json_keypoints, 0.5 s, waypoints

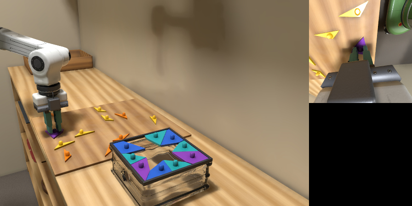R 564 96 31, 0 0 -100, -100 -9 0, 18. Base. Camera 422 -757 440, 49 79 -37, 85 -52 2
{"arm": {"points": [564.6, 95.9, 150.7, 583.4, 97.8, 30.7, 545.1, 94.2, 30.8]}, "base": [0.0, 0.0, 0.000]}

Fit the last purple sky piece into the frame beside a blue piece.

{"arm": {"points": [564.5, 96.2, 156.7, 574.4, 96.9, 36.7, 554.0, 95.1, 36.8]}, "base": [0.1, 0.0, 0.000]}
